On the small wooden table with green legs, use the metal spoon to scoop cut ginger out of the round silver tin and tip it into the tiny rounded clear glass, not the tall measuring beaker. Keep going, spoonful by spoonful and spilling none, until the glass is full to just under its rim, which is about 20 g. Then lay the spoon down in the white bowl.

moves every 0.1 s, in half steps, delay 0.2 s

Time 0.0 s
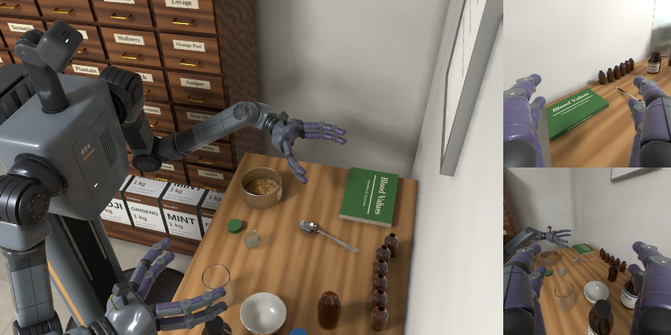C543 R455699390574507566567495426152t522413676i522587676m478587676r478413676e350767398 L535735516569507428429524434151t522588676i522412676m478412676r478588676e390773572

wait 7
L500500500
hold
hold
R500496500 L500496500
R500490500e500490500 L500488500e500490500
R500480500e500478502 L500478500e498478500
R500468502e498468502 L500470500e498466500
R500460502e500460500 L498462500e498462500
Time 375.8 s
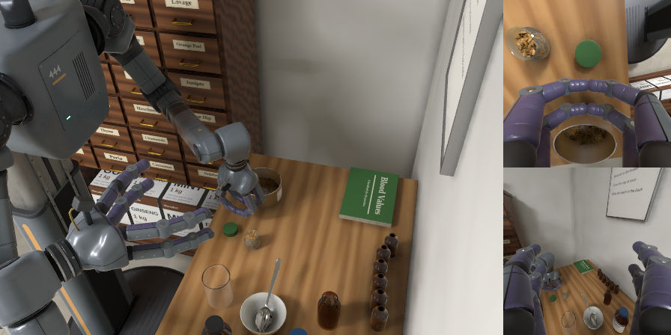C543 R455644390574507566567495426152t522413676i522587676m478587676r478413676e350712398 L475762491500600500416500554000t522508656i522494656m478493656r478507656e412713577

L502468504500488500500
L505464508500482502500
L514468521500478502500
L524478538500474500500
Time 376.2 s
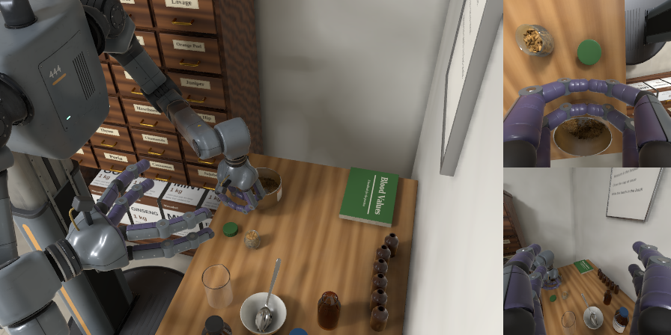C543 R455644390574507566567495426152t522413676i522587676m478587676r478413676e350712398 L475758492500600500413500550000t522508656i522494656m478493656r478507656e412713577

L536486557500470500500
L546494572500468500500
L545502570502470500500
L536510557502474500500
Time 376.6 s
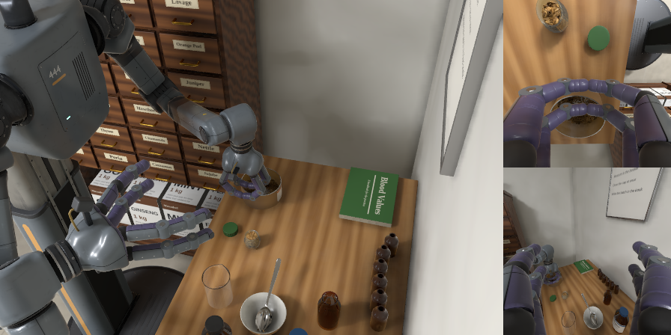C543 R455644390574507567567495426152t522413676i522587676m478587676r478413676e350712398 L479753497500600500406500534000t522508656i522494656m478493656r478507656e411713578

L524518538500480500500
L514524523500486500500
L507524511
L505522506
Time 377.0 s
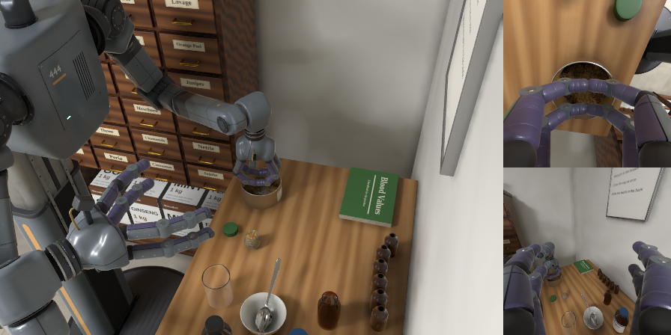C543 R456644390574507566567495426152t522413676i522587676m478587676r478413676e350712398 L488754511499600500401499513000t522508656i522494656m478493656r478507656e409713581

L502514502
hold
L498500500
hold
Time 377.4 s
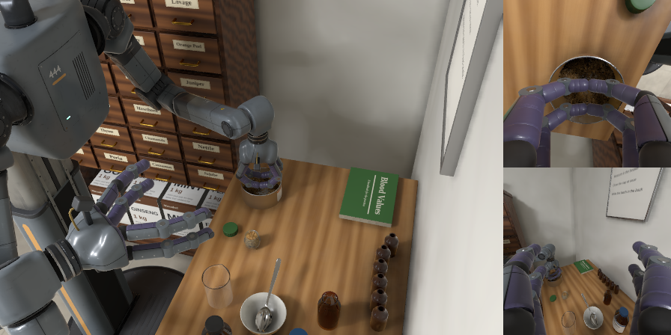C543 R455644390574507566567495426152t522413676i522587676m478587676r478413676e350712398 L489759514499600500400499509000t522508656i522494656m478493656r478507656e408713581

hold
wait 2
Lt500498498m500505497
Lt500501499i500499498m500500498r500499498
Lt500507500i500492499m500493499r500507499
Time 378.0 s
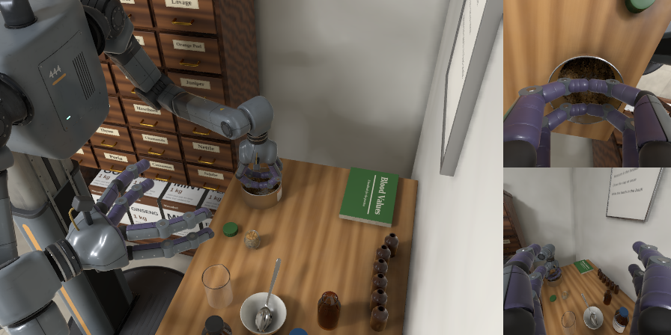C543 R455644390574507566567495426152t522413676i522587676m478587676r478413676e350712398 L489759514499600500400499509000t522508656i522494656m478493656r478507656e407713581

Lt500510501i500488500m500490500r500510500
Lt500508501i500490501m500491501r500510501
Lt500504500r500506501
hold
hold
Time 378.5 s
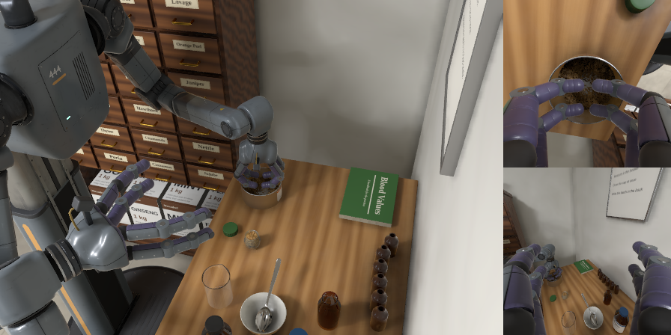C543 R455644390574507566567495426152t522413676i522587676m478587676r478413676e350712398 L489759514499600500400499509011t522516656i522486655m478486655r478514655e407713581

hold
hold
L500486500t500505500i500494500m500494500r500505500
L500470500t500514502i500486500m500486500r500514500
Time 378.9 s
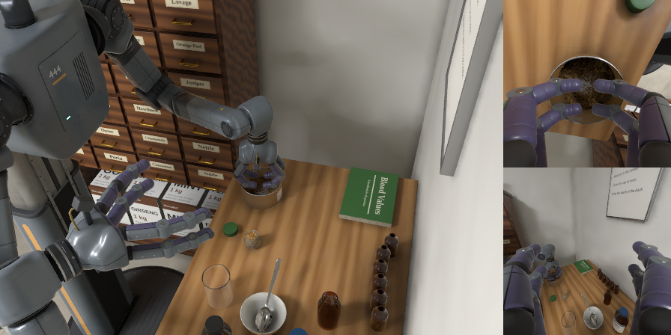C543 R455644390574507566567495426152t522413676i522587676m478587676r478413676e350712398 L489759514499600500400499509017t522518656i522482656m478482656r478518656e408713581

L500452500t500516502i500484502m500484502r500516502
L504440498500498498500
L523430488497494490500m500494501r500506501
L544430477492488485500t500501500
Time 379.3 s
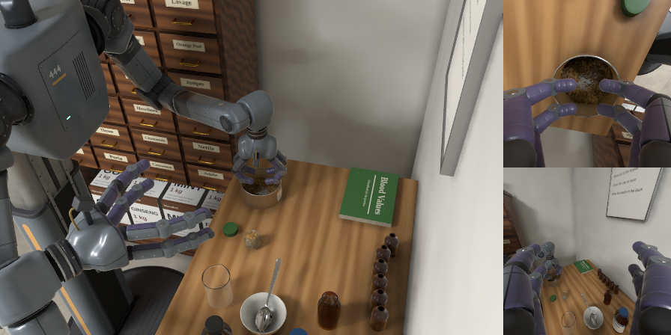C543 R455644390574507566567495426152t522413676i522587676m478587676r478413676e350712398 L489753514500600500400500509039t522530657i522472656m478472657r478528657e409713581

L559438468488484479500
L568448461485482473500
L570460461485482471500
L565468463485484473500
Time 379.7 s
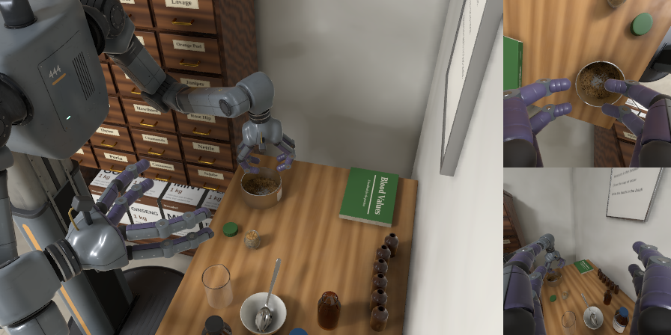C543 R455644390574507566567495426152t522413676i522587676m478587676r478413676e350712398 L498738509511599494401511501050t522535658i522466658m478466658r478534658e414713576

L557476468488486477500
L547482473490488479500
L536488480492490483500
L523494486493494489500
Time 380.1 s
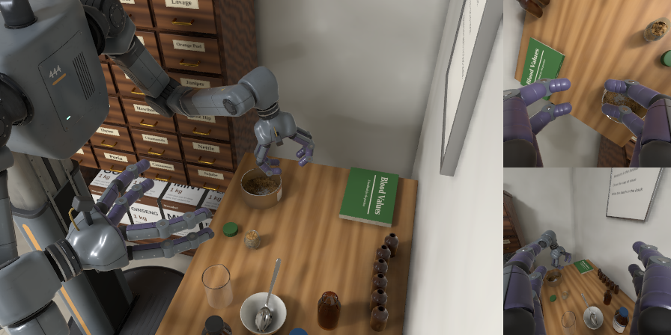C543 R455644390574507566567495426152t522413676i522587676m478587676r478413676e350712398 L513730501530594487405528486049t522534658i522466658m478466658r478534658e418714571

L511498493
hold
hold
hold
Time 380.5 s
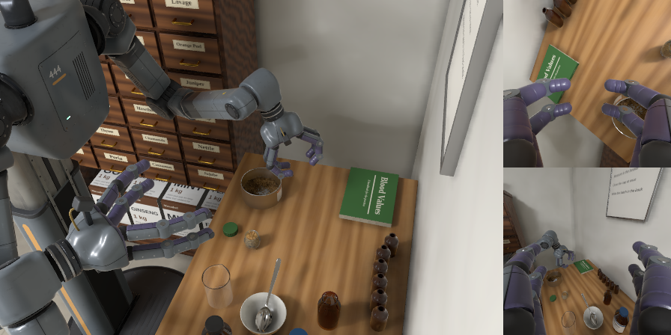C543 R455644390574507566567495426152t522413676i522587676m478587676r478413676e350712398 L519728497538591484409535480049t522534658i522466658m478466658r478534658e418714569

hold
hold
hold
hold
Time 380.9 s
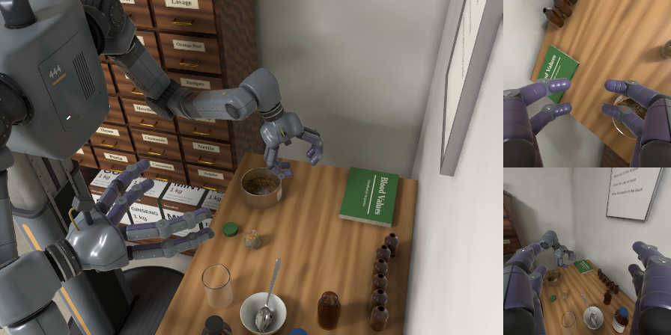C543 R455644390574507566567495426152t522413676i522587676m478587676r478413676e350712398 L519728497539591484409536480049t522534658i522466658m478466658r478534658e418714569

hold
hold
hold
hold
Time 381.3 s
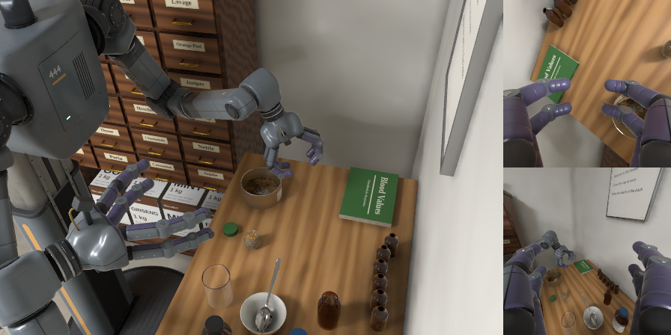C543 R455644390574507566567495426152t522413676i522587676m478587676r478413676e350712398 L519728497539591484409536480049t522534658i522466658m478466658r478534658e418714569

done
